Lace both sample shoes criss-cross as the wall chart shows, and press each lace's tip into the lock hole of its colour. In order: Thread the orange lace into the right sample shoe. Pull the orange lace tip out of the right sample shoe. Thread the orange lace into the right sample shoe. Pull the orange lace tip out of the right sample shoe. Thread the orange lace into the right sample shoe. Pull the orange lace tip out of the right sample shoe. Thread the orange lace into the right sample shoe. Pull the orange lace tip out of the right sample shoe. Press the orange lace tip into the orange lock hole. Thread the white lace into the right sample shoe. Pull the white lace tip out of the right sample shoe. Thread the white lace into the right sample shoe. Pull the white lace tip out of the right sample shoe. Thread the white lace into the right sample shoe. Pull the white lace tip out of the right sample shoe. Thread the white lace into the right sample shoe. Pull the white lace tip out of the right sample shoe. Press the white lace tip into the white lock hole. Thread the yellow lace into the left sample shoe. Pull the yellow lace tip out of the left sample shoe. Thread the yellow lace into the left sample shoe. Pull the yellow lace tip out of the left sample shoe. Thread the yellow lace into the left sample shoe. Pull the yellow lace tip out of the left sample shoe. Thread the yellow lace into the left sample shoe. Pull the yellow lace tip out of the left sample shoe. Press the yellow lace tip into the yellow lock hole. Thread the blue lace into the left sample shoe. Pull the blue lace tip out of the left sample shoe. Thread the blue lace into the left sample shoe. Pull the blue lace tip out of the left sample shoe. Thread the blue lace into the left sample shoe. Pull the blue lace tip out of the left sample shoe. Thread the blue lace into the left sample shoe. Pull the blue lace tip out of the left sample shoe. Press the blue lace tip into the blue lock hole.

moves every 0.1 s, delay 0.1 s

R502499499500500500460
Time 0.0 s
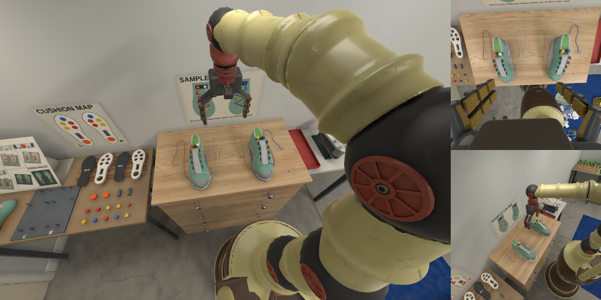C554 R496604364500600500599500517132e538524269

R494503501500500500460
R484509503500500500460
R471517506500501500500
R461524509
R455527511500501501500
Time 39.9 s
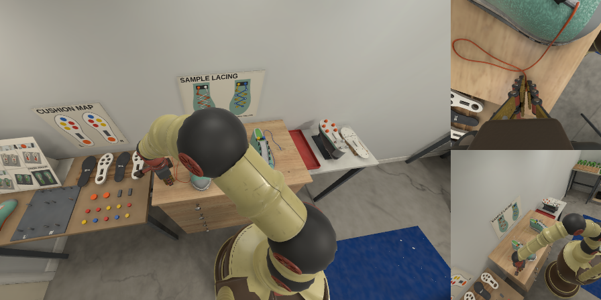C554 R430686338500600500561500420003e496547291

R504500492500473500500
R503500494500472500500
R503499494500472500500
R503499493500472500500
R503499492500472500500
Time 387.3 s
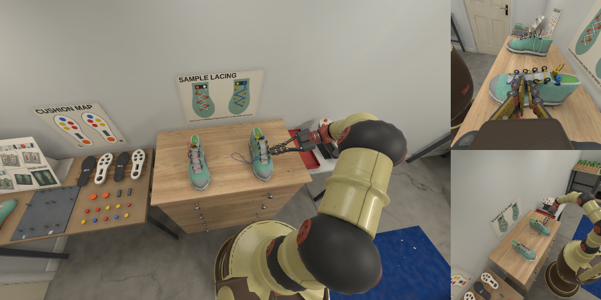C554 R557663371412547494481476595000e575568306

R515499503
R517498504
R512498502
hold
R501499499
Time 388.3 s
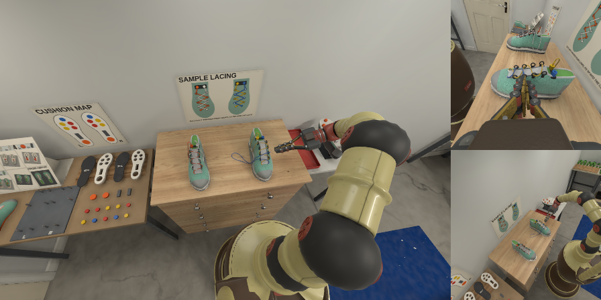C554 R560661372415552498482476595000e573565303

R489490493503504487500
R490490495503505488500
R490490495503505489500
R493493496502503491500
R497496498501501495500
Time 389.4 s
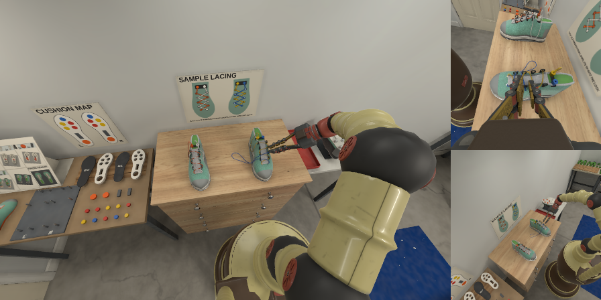C554 R554657370429570508485475596012e561554288

R506504502497493510500
R507507503496492513500
R505507503496492513500
R505507502496492513500
R505506502497492514500
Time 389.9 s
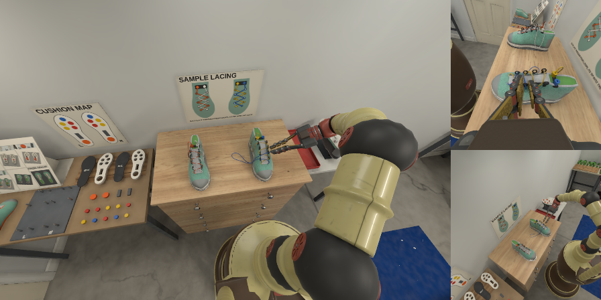C554 R556660371416555493477477595012e571563303

R505506502497493514500
R504506501498494512500
R500505500499497508500
R496503498
R494502497500500501500
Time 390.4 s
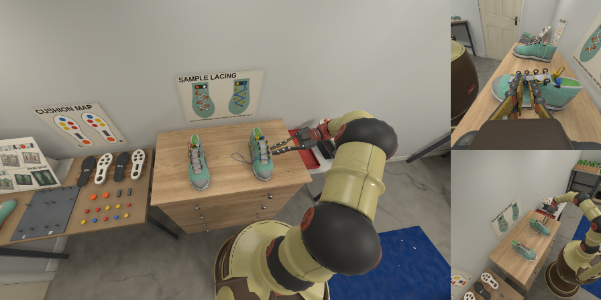C554 R557663371409539484473476593012e577572312

R495502498
R497502499
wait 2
R501499499
R501499499500500500494
R502499499500500500488
hold
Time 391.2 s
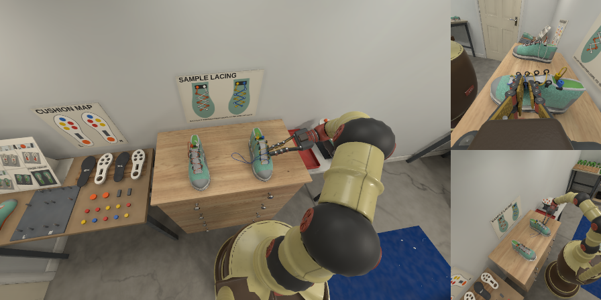C554 R555664371410539484473476593012e577572312

R504497500
R506496499
R509496501
R512497502
R516497504
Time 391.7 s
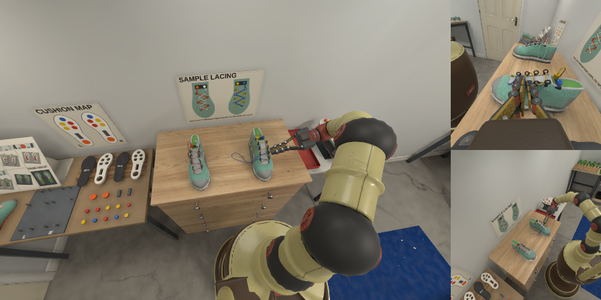C554 R557663372410539484473476593003e578573313

R518497504
R512498503
R505499501
hold
hold
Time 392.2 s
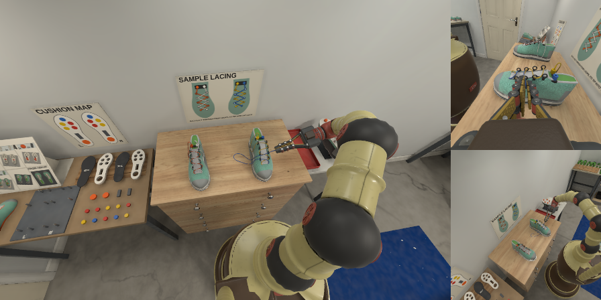C554 R562662373410539484473476593003e580574314

hold
hold
R510489502501505491500
R520478505501511483500
R526465505499517478500
R526460504494520479500
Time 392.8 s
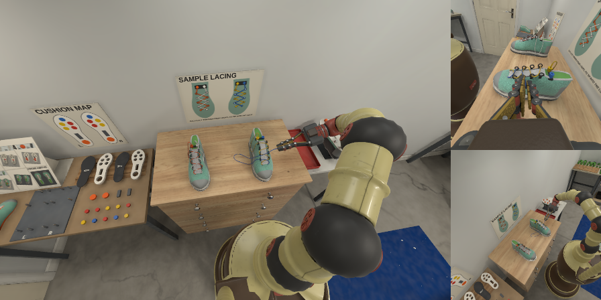C554 R567657374415553493479479596003e576563303

R525449504487522482500
R523443503482524487500e480470471
R522440502481526491500e483475474
R522440501482528492500
R522439500483529493500
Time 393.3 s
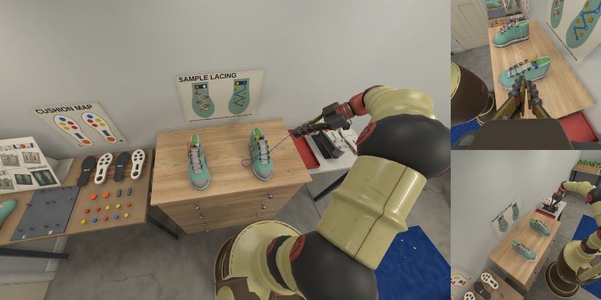C554 R578629376433574509519506598003e566548289

R522439500484529494500
R522440500485530495500
R522440501486531496500
R521440501487532496500
R521440501488532497500
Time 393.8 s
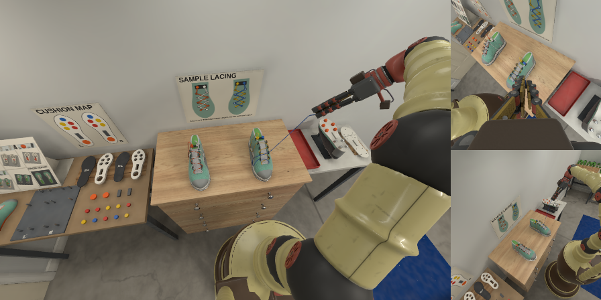C554 R589599377449584520568525569003e561538281

R521441500490531497500
R520446502492530498500
R514459509495524499500
R508474517497516500500
R501489525498508500500
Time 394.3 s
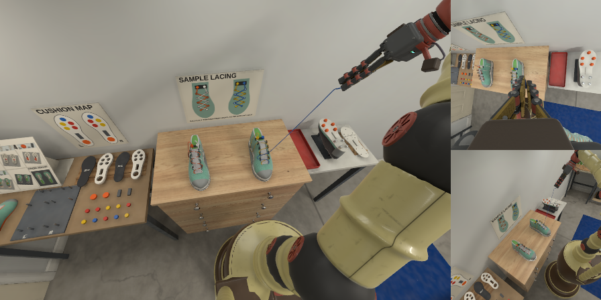C554 R597573379465589528593528524003e561534281

R497499529
R493511527
R491521521501500498500
R487536511502501496500
R484548502502501494500
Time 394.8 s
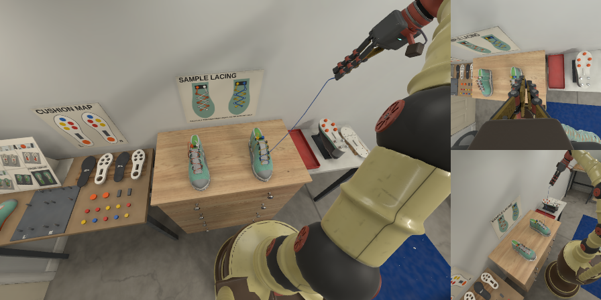C554 R594577392468591528594527520003e561536286

R481557497502501493500
R480561497501501492500
R479563498501501492500
R479564498501501493500
R479564497501501493500
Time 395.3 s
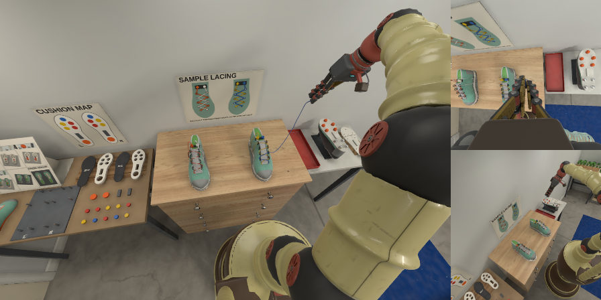C554 R583607392481593531597514518003e552537277

R480563495501501493500
R482563491501501493500
R485562485502501494500
R488559479501501495500
R492554474501500497500
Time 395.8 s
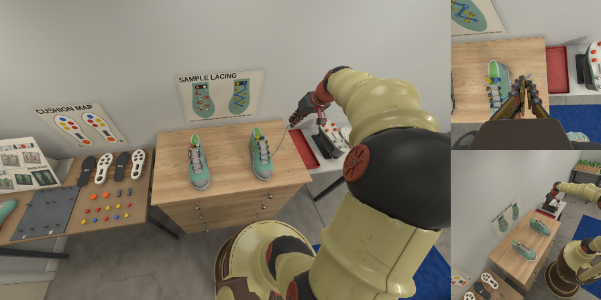C554 R574639389492594533599503516003e548541272

R496549469500500498500
R498546465
R500544462
R501544461
R502542462
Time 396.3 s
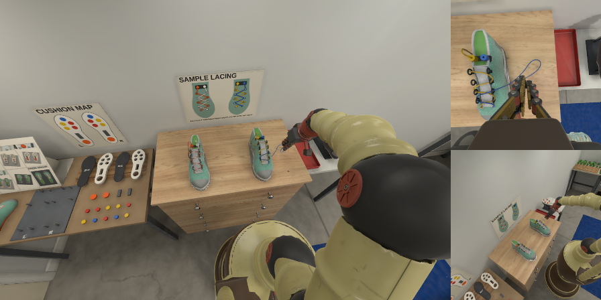C554 R572664373495594534599500516003e546545266

R502540463
R502532466
R502524470
R504514473
R504509476499500500514
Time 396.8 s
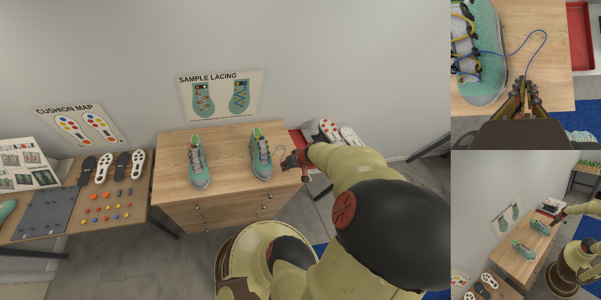C554 R572681356494594534599500516003e544548260

R503503485499500500512
R502502494
hold
hold
R501500501
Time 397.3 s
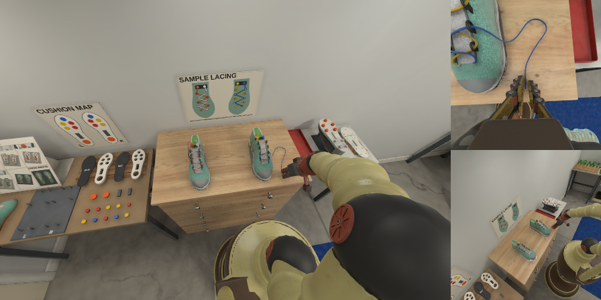C554 R573683351494594534599500516017e543549259

R501500502499500500500
R500498508491500499500
R498497516483500497500
R498497521478500496500
R498498521478500496500
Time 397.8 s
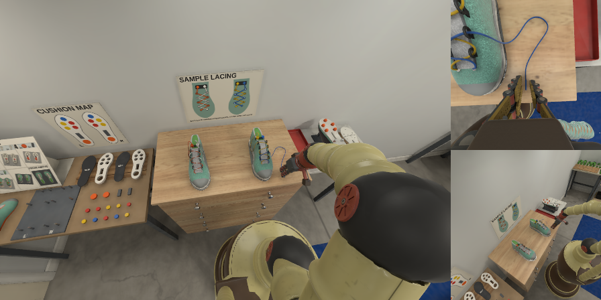C554 R572682355497598519599500516018e548545273

R500499514485500498500
R501501507493500499500
R501501500498500500500
hold
R501499500
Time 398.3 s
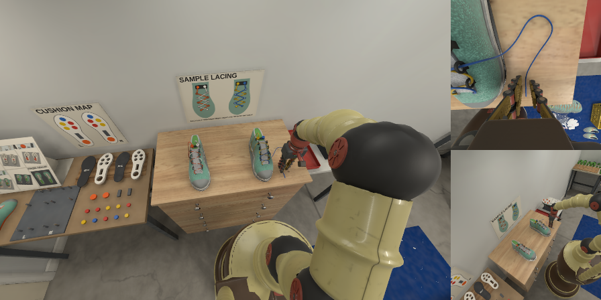C554 R572682359500600499599500516018e551546283

hold
hold
hold
R502505497500502500500
R503510494500504500500
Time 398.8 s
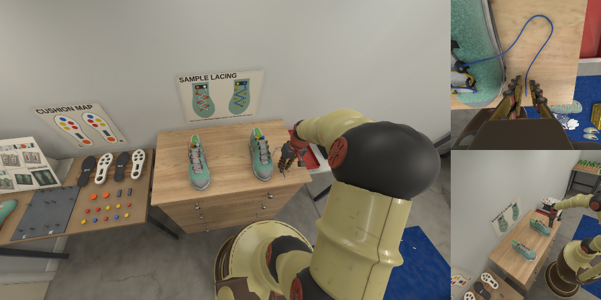C554 R572682359500600500599500516018e551546283

R503511494
R502508497
R501505500
R501503500500501500491
R501503500500501500491
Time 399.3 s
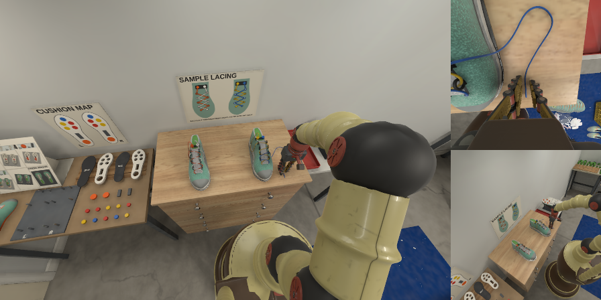C554 R572686358500600500599500512018e551547285

R501503500500500500491
hold
R502503500500500500486
hold
hold
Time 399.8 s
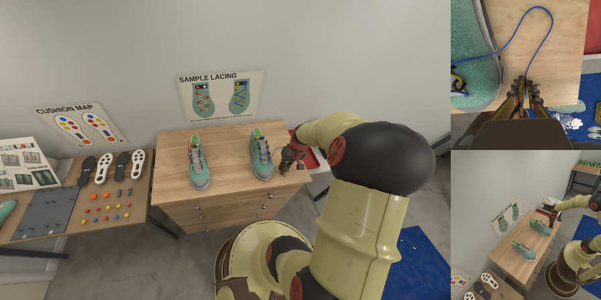C554 R572686358500600500599500512003e551547285

R501501499
hold
hold
hold
hold
R501491500500501500500
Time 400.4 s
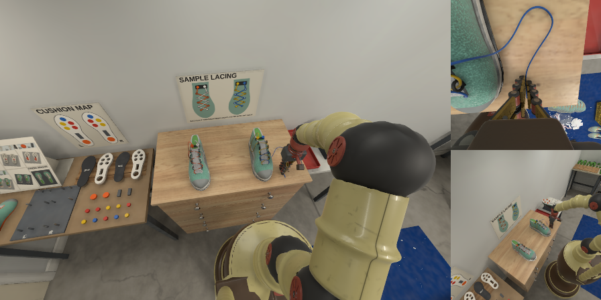C554 R572686358500600500599500512002e551547285

R500481501501504499500
R498473505503514498500
R495474506504524498500
R494475508506530498500
R493476509507532498500
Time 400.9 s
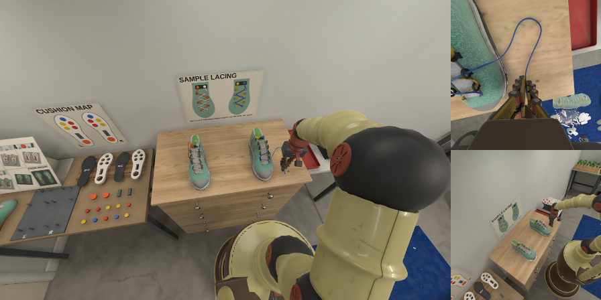C554 R570676360504600504599497488002e548543277

R493477509508532499500
R493478509508532500500
R493478509509532501500
R494479509509533501500
R493481509510532502500
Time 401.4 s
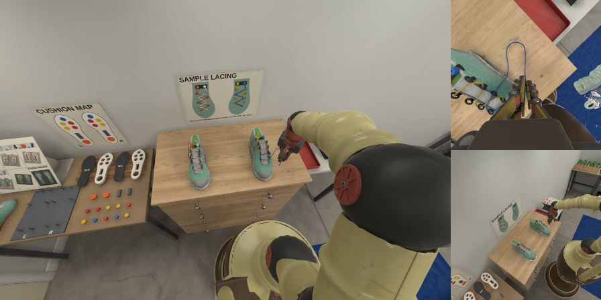C554 R566665364511598515576502435002e545541267

R493482509510532502500
R493483508511532503500
R493483509511532504500
R492484509511531504500
R491485510511529504500
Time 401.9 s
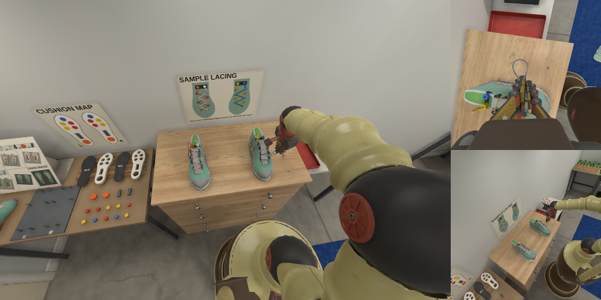C554 R562656369518595525529519406002e543541261

R486493509509521504500
R480500509506513503500
R480506507
R483506506501502501500
R489505503
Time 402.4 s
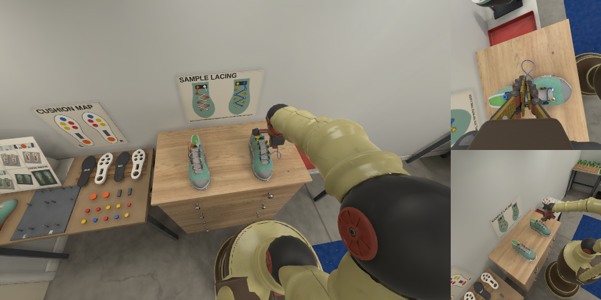C554 R553655373522593530502530405002e543542262

R495502501
hold
hold
hold
hold
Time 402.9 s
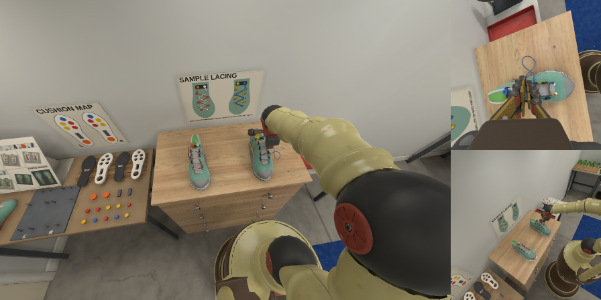C554 R551656374521593530501531405002e543542262

hold
hold
hold
hold
hold
hold
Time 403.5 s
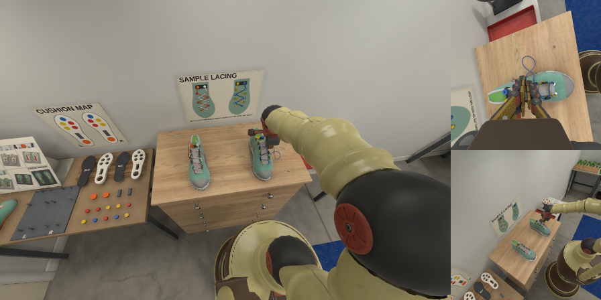C554 R551656374521593530501531405002e543542262

hold
hold
hold
hold
hold
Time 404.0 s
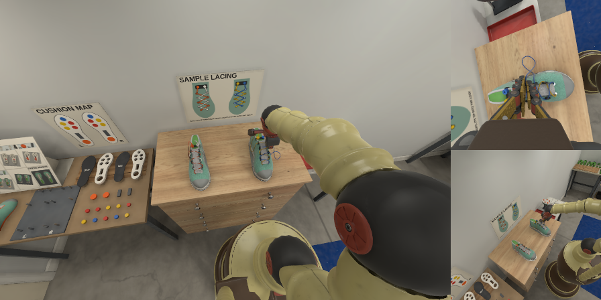C554 R551656374521593530501531405002e543542262

hold
hold
hold
hold
hold
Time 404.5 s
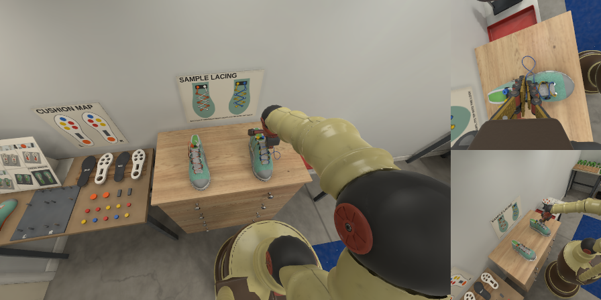C554 R551656374521593530501531405002e543542262

hold
hold
hold
hold
hold
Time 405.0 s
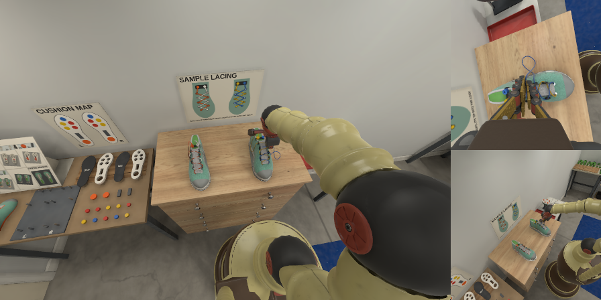C554 R551656374521593530501531405002e543542262

hold
R500501500
R499503500
R499503500
R498502500
